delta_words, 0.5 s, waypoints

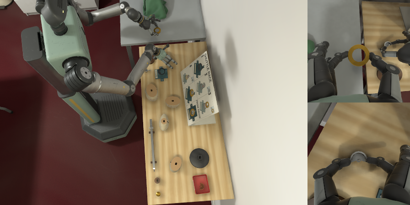R 52 1538 951, 54 81 22, 50 -10 -86, 35, tips 0 -28 129, 23 98 133, 0 25 131, -23 97 133. L -31 1417 1108, 68 73 -2, -2 0 -100, 46, tips 0 33 144, 23 -78 145, 0 -31 146, -23 -78 145. Base. Camera 1548, -3 94 35, 100 4 0

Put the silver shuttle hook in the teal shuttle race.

R up 41 away 1 close 15t500508497i500488508m500486494r500488508 L right 0 tipaway 0 close 14t500468488i500500500m500547477r500500500 B500500500
